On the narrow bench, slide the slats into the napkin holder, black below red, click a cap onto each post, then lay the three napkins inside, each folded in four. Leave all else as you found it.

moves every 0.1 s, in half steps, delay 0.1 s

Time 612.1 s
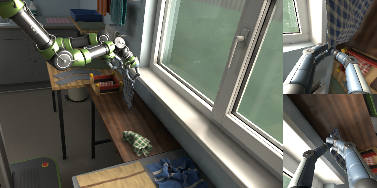C528 R502642559518598498402518509000t500500643i512498644m488508647e411595502 L478639602568566531440575472000t500503644i512497646m488497646e366602574

hold
R512518503500502497500 L510516503
R519536506501502494500 L516536505501500502500
R507556500500502497500 L507556502499500506500
R486568491501500504500 L489566496497500510500
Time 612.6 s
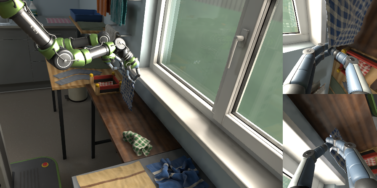C528 R503644560519598498402519509000t500500643i512498644m488508647e412594503 L479641602568567531440575472000t500503644i512497646m488497646e367601574

R460568480502500509500 L466568485496500511500
R442564473501500512500 L449564478494500512500
R430554467501500512500 L437554473496500511500
R424546465502500509500 L430546470496500511500
R420540463502500509500 L428538467496500511500
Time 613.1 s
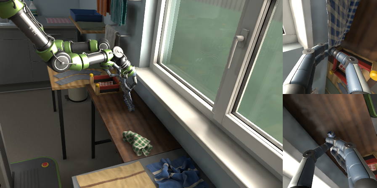C528 R497657557514599499401514509000t500500643i512498644m488508647e409597500 L474654600563572529435569470000t500503644i512497646m488496646e365602573

R420538463500500507500 L425536467494500509500
R420536463500500507500 L425534467496500508500
R420534463499500508500 L424534465496500508500
R418534461500500510500 L424534465496500508500
R418532461 L424532465497500510500
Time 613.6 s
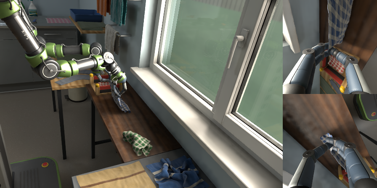C528 R482665550509600499401509509000t500500643i512498644m488508647e398604491 L460662593558577527430564468000t500503644i512497646m488496646e354607570

R418534461502500509500 L425532467497500510500
R420534463502500509500 L425532467496500511500
R424532465 L429532469
R430530470500500507500 L436528471496500508500
R442524473 L445524477
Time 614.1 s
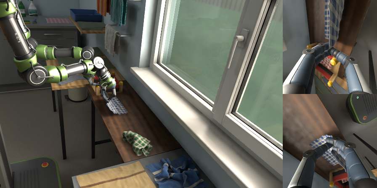C528 R466672542503600500400503509000t500500643i512498644m488508647e387608481 L445669586553581525427559466000t500503644i512497646m488496646e343609568

R456518481501500504500 L458518481496500505500
R472510486 L473512488
L485506494
hold
R497500500
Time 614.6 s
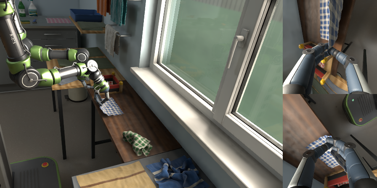C528 R458675539501600500400501509000t500500643i512498644m488508647e382610476 L437672583551583524425556465000t500503644i512497646m488496646e337610567

hold
hold
hold
R508498504500500503500 L508498504
R521496512501500504500 L520496513500500503500
R538496521500500507500 L537496522
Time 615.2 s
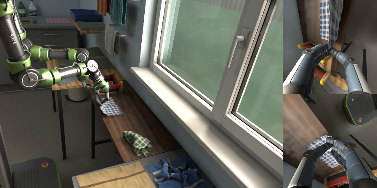C528 R458675539500600500400500509000t500500643i512498644m488508647e382610476 L438673583551583524425556465000t500503644i512497646m488496646e337610567

R552498529500500510500 L550498530498500504500
R560502533501500512500 L558504534498502507500
R560508533501500512500 L562510536498502507500
R557516532502500509500 L560520533496500508500
R553524530 L556528531496500508500
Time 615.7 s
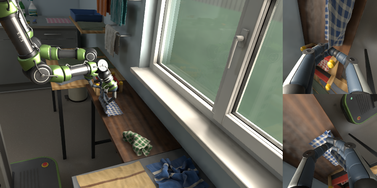C528 R468676545493600500401493509000t500500643i512498644m488508647e392607485 L448674589548585522422552465000t500503644i512497646m488496646e348608569

R548534527501500504500 L552538529496500508500
R545542524 L548544527497500510500
R538548521 L540552523496500511500
R533552518501500502500 L533558520496500511500
R525554514 L525558514494500509500
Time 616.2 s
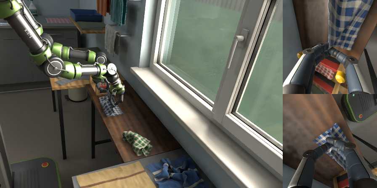C528 R477684550490599501401490509000t500500643i512498644m488508647e404601495 L458682595542589520419546463000t500503644i512497646m488496646e365602574

R519550508 L518556511496500508500
R512542506 L513546508498500507500
R508532504 L506534505
L502520503
R500508500 L498508501498500501500
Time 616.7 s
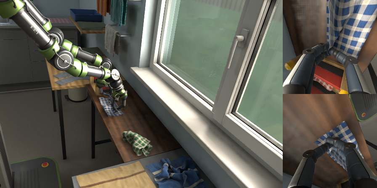C528 R481693552489599501401489509000t500500643i512498644m488508647e412594502 L462693597537591518417541462000t500503644i512497646m488496646e380593577

hold
hold
hold
hold
hold
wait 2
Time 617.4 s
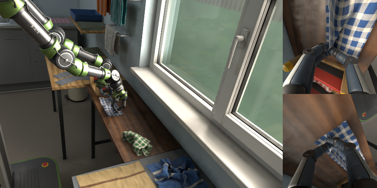C528 R481694552489599501401489509000t500500643i512498644m488508647e414593503 L462693597537591517417541462000t500503644i512497646m488496646e382591578

R496496498
hold
hold
hold
R494490495 L492490496502500499500
R487482492 L485480494
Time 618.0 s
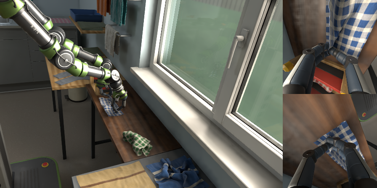C528 R481694552489599501401489509000t500500643i512498644m488508647e413593503 L462693597537591517417541462000t500503644i512497646m488496646e382591578

R476470488 L473466488504500495500
R465462484 L465454484502500493500
R458456481 L458448481503500490500
R454454479 L456446481503500490500
R452458479499500498500 L450454477504500492500
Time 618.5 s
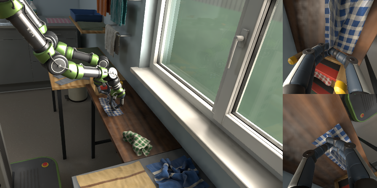C528 R477689550490599501401490509000t500500643i512498644m488508647e406600496 L458687595540590518418544463000t500503644i512497646m488496646e370600575

R449464476 L446460475504500492500
R445470474498500497500 L442466473504500492500
R445476474 L444470475
R457484482 L457480482
R476494491 L477492490
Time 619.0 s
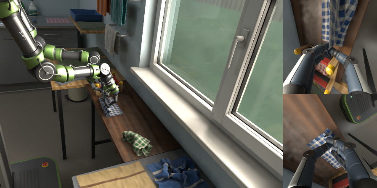C528 R467682546491600500401491509000t500500643i512498644m488508647e395606488 L448679590545587521421549464000t500503644i512497646m488496646e353607571

R506506501501502502500 L507506502498500501500
R530518513501502504500 L531518514498500504500
R546526518 L548528521496500508500
R550530520500500507500 L552534523496500511500
R547532520 L550538523494500512500
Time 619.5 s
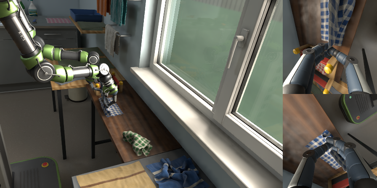C528 R468683546490599501401490510000t500500643i512498644m488508647e396605489 L449681591544588520420548464000t500503644i512497646m488496646e355606571

R542534519502500506500 L546540521495500514500
R534536515 L536544518494500515500
R526536511 L530544513494500515500
R519530508501500502500 L520538510494500512500
R514524505 L512528506494500509500
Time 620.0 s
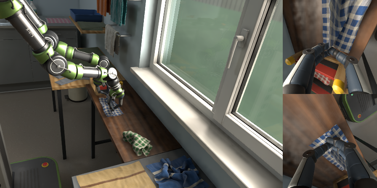C528 R476690550486599501401486510000t500500643i512498644m488508647e407599497 L457690595535592516416539462000t500503644i512497646m488496646e375597576

R507514502 L505516504
L500506500498500504500
hold
hold
hold
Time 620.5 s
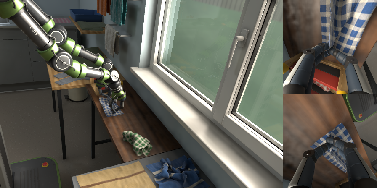C528 R478694551486599501402486510000t500500643i512498644m488508647e411596500 L460694596531594514414534461000t500503644i512497646m488496646e385589579

R499498498
Rt500525483 L497498500t500473482m500524486
Rt500515490i500491494m500481490 Lt500482488i500515491m500515491
Rt500496499i500507500m500497496 Lt500501498i500498498m500498498
Rt500481503i500519503m500509499 Lt500515501i500486500m500486500
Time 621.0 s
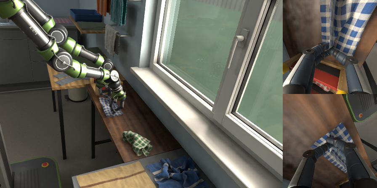C528 R478694551486599501402486510000t500500643i512499644m488508647e411595501 L459694596531594514414534461000t500503644i512497646m488496647e386588579

Rt500479503i500518503m500512500 Lt500518502i500484501m500484501
Rt500478503m500513500 Lt500518503i500484502m500485501
Rt500492501i500507501m500506500 Lt500507501i500493501m500494500
Rt500499500m500501500 Li500498500
Lt500499500i500501500m500501500
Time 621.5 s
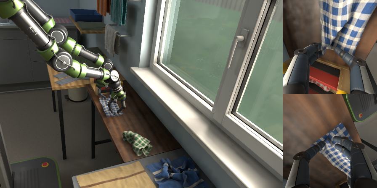C528 R478694551486599501402486510024t500477645i512518647m488520646e411595501 L459694596531594514414534461025t500522646i512480647m488480647e386588579

Lt500499500
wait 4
L496496498
hold
hold
hold
R502496503499500496500 L501496502502500496500
R509496506500498490500 L506494505506500491500
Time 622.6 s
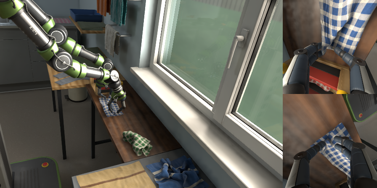C528 R478694551486599501402486510022t500479645i512519647m488519646e411595501 L459694596531594514414534461023t500520645i512481647m488481647e386589579

R518494511498498481500 L516492508508500484500
R525492514498498477500 L524492512510500477500
R529492516497500472500 L530492513511500474500
R533490518497500472500 L532492516512500473500
R533490518498500471500 L532492516512500473500
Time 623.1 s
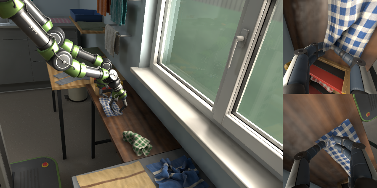C528 R482693553497600500400497509022t500479645i512519647m488519646e411595502 L463693598540590519418544463023t500520645i512481647m488481647e381592578

R533488518498500471500 L532490516512498473500
R526480515498500474500 L530482513511498474500
R522470513498500477500 L524474509509500478500
R514466509497500480500 L519468506508500481500
R509466506497500482500 L515466504506500485500
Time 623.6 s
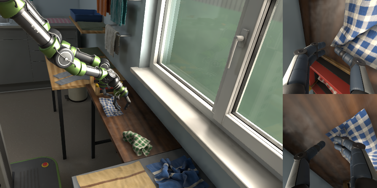C528 R489691556515599499402515509022t500479645i512519647m488519646e411593506 L470690601554580525427560466023t500520645i512481647m488481647e377596577

R506470505499500486500 L511472502506500488500
R505476504500500490500 L510476503504500492500
L506486501502500493500
hold
hold
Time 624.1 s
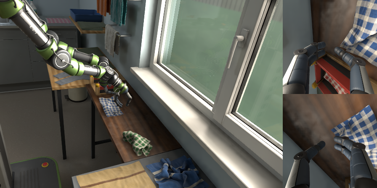C528 R491685558524597498403524509022t500479645i512519647m488519646e408595504 L473685602560575528432567469023t500520645i512481647m488481647e373598576

R499496498
hold
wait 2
R496498498 L496498498
R494498499 L494498499 B501499500
R492498499 L492498499 B502499500
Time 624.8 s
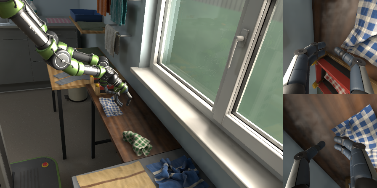C528 R491685558524597498403524509022t500479645i512519647m488519646e408595504 L473685602561574528433567469023t500520645i512481647m488481647e372598575

R490498500 L490498500 B503498500
R489498498 L488498501 B504498500
R484498499 L484498502 B505497500
R482498499 L483498500 B506497500
R478498501 L478498501 B507496500
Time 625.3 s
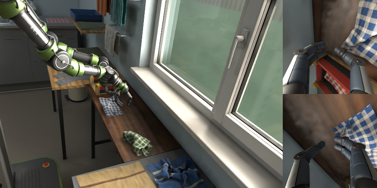C528 R491685558524597498403524509022t500479645i512519647m488519646e409596503 L473685602561574528433567469023t500520645i512481647m488481647e372599575

R477498502 L478498501 B507495500
R474498502 L474500502 B508495500
R473498500 L474498502 B509495500
R471498502 L470498503 B510494499
R471498504 L468498504 B510494499
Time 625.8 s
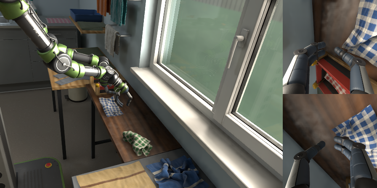C528 R492685558524597498403524509022t500479645i512519647m488519646e410598501 L474685602561574528433567469023t500520645i512481647m488481647e372602574

R467500502 L467498502 B511493500
R464498502 L464500502 B512493500
R462498503 L462498503 B512493500
R461498504 L462498503 B512493500
R458500504 L459498506 B513492500
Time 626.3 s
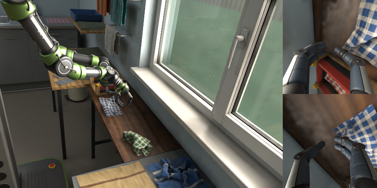C528 R492685558524597498403524509022t500479645i512519647m488519646e412601498 L474685602561574528433567469023t500520645i512481647m488481647e372605572

R456498505 L456498505 B514491500
R457500502 L455500504 B514491500
R456500505 L457498502 B514491500
R455498504 L455498504 B515492499
R452498503 L454498505 B515491499
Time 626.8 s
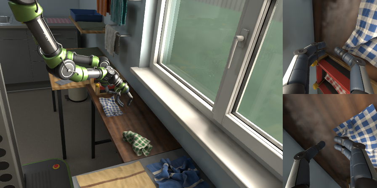C528 R493685558524597498403524509022t500479645i512519647m488519646e416603495 L474685602561574528433567469023t500520645i512481647m488481647e372608570

R454498505 L452500506 B515491500
R454498505 L452500506 B515491500
R451500504500498500500 L452498503 B516491500
R451498504 L451498504 B516490500
R452500506 L451498504 B516490500
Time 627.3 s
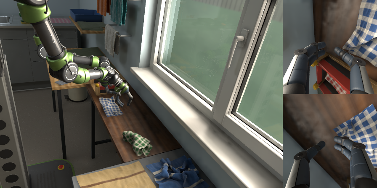C528 R493685558524597498403524509022t500479645i512519647m488519646e420605491 L475685602561574528433567469023t500520645i512481647m488481647e372609567

R454500505 L452498506 B515491499
R454498505 L454498505 B515491499
R452498506 L454498505 B515491500
R451498504 L451500504 B515491500
R452500503 L454500505 B515491500
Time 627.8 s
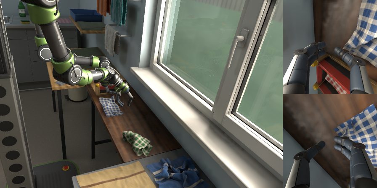C528 R493685558524597498403524509022t500479645i512519647m488519646e426606488 L475685602561574528433567469023t500520645i512481647m488481647e373611564

R455498504 L454500505 B515491500
R458498504 L455498504 B514491500
R458500504 L458498504 B514492500
R458500504 L458498504 B513492500
R458498504 L460498503 B513493500
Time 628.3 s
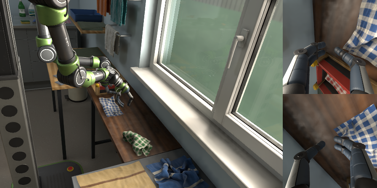C528 R493685558524597498403524509022t500479645i512519647m488519646e431607485 L475685602561574528433567469023t500520645i512481647m488481647e374611561

R461498504 L461500504 B512493499
R462498503 L462498503 B512493499
R465500504 L465500504 B511493500
R467500502 L467500502 B510494500
R468500501 L470498503 B509494500
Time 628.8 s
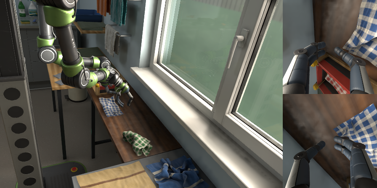C528 R493685558524597498403524509022t500479645i512519647m488519646e436608483 L475685602561574528433567469023t500520645i512481647m488481647e376611557

R471498502 L468498501 B509494500
R471498502 L473498500 B509495500
R476498501 L476498501 B508496500
R478500501 L478500501 B506496500
R481500502 L480500503 B505496500
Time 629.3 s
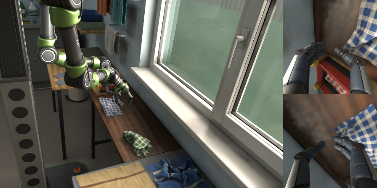C528 R493685558524597498403524509022t500479645i512519647m488519646e440608482 L475685602561574528433567469023t500520645i512481647m488481647e377610554

R481498502 L483498500 B505497500
R484498499 L484496499 B505498500
R487498500 L489498498 B503498500
L493500500 B502499500
L494500499
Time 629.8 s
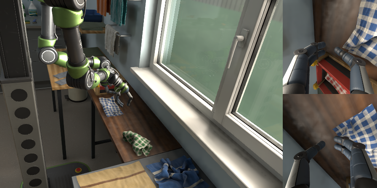C528 R492685558524597498403524509022t500479645i512519647m488519646e442608481 L474685602561574528433567469023t500520645i512481647m488481647e378610553

R494498499 L494498499
hold
hold
hold
Rt500499500i500501500m500501500 L498498497t500501500i500499500m500499500
R493498500504496502500t500491500i500510500m500510500 L490498493498500504500t500509500i500491500m500491500
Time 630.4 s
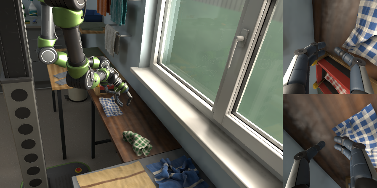C528 R492685558524597498403524509022t500479645i512519647m488519646e442608481 L474685602561574528433567469023t500520645i512481647m488481647e378610552

R484498502511490504500t500488500i500513500m500512500 L479496488496498511500t500513500i500487500m500487500
R471498504520482510500 L464494479492498519500
R462496506525476514500 L451494472489496526500
R456496508530472517500 L443494468487496530500t500502500
R453496510532472519500m500501500 L439494466486496531500
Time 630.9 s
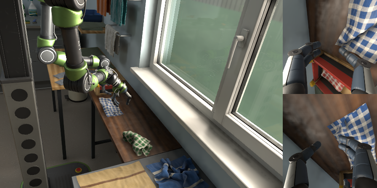C528 R487685560519598509402518502046t500468645i512531647m488531647e441609475 L468684599553581525427559465048t500533646i512468647m488468647e377609552

R451496512533472520500 L440496467486496531500
R452496513531472522500 L442502469484498532500
R451498514531472522500 L446510471484498532500
R449502516532474523500 L451518474484498532500
R450514520531476522500 L458524477486496531500
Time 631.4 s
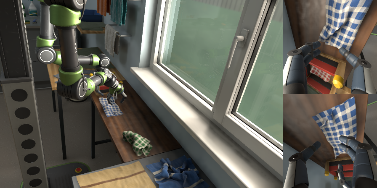C528 R478684563501595531401506485047t500467645i512532647m488531647e438611463 L456685593535592517418539459048t500533646i512468647m488468647e376609552

R451528524528478521500 L466526481486496528500
R458536527525482516500 L474522485490498523500
R465536524520486513500 L479518488490500517500
R476526518 L487510492496500511500
L491504494
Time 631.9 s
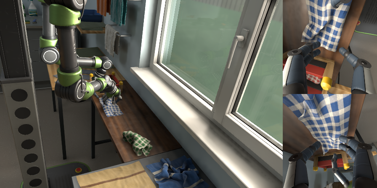C528 R469690568484587546404497473047t500467645i512532647m488531647e437611460 L450690590519598510413521455048t500533646i512468647m488468647e380610554

hold
hold
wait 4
L500500500
R502500499 L502502499
hold
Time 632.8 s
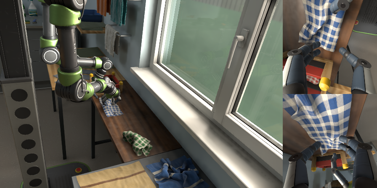C528 R468691569483586547404497472047t500467645i512532647m488531647e437611461 L449690589517598509413519455048t500533646i512468647m488468647e381610554

hold
R499498498
hold
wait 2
R497504500 L499506498498500504500
R497510500500498500500 L497514500495500506500
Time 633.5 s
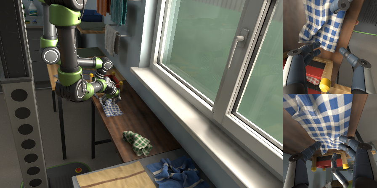C528 R468691569483586547404497472047t500467645i512532647m488531647e437611461 L450691589517598509413519455048t500533646i512468647m488468647e381610554

R497516500 L497524500493500510500
R497520500 L496528498492500513500
R498520497 L496528498494500512500
R498516497 L496522498496500511500
R498510497 L497514500
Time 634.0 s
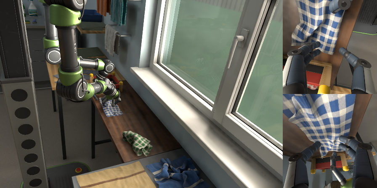C528 R468694569483586547404497471047t500467645i512532647m488531647e438611462 L449695589510599505412512454048t500533646i512468647m488468647e386611557

L496506498498500504500
hold
L499500498
hold
hold
R499506498 L500502500
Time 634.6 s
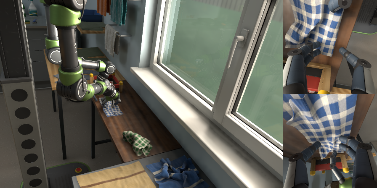C528 R468695569483586547404497471047t500467645i512532647m488531647e438611462 L449697589507600504412508454048t500533646i512468647m488468647e388611558

R499510498 L499504498
R499512498 L499506498
hold
hold
hold
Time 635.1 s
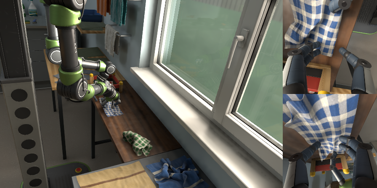C528 R467697569482586547404496471047t500467645i512532646m488531647e438611463 L449697589507600504412508454048t500533645i512468647m488468647e388611558

R499502498 L500504500t500496500i500505500m500504500
L503504500t500495500m500505500
L505502504i500505500m500505500
L508502504i500506500m500505500
Ri500500501 L509500506t500496500i500506500m500505500
L511500504t500496500i500506500m500505500
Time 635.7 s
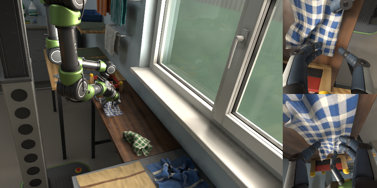C528 R467697569482586547404496471047t500467645i512532646m488531647e438611463 L449697589507600503412507454040t500530645i512473647m488473647e389611558

L511500504t500496500i500506500m500505500
L510500503t500496500i500506500m500505500
L508500504t500496500i500506500m500505500
L508500504t500496500i500506500m500505500
L508500504t500496500i500506500m500505500
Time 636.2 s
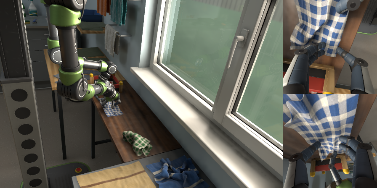C528 R467697569482586547404496471047t500467645i512532647m488531647e438611463 L451697590507600504412508454026t500524645i512482647m488480647e391611559

L508500504t500496500i500506500m500505500
L508500504t500496501i500506500m500505500
L509500506t500496501i500506500m500505500
L509500506t500495500i500506500m500505500
L508502504t500494500i500506500m500505500
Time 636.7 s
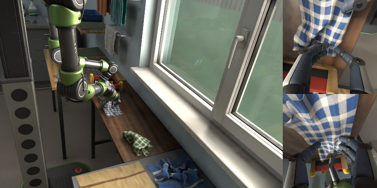C528 R467697569482586547404496471047t500467645i512531647m488531647e438611463 L453697591507600504412508454013t500519646i512491647m488487647e393611560

Lt500494500i500506500m500506500
Lt500494500i500506500m500506500
Lt500496499i500505499m500506499
Lt500499499m500507499
Lt500499499m500507499
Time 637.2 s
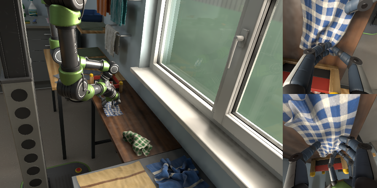C528 R467697569482586547404496471047t500467645i512531647m488531647e438611463 L454697592507600504412508454004t500515647i512496648m488492648e394611561

Lt500491496i500508496m500506497
Lt500479490i500516491m500513492
Lt500470483i500524486m500519488
Lt500471482i500524485m500520487
Lm500520488
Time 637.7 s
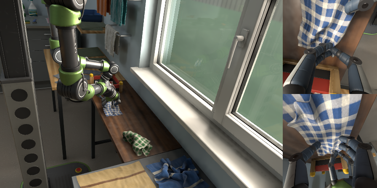C528 R467697569482586547404496471047t500467645i512532647m488531647e438611463 L454698592507600504412508454000t500510644i512499646m488499645e394611561

hold
L498498497
L496488495502498496500
L494478489503496490500
L495464484506496481500
L499454478509498476500t500474484
L501448472510500473500
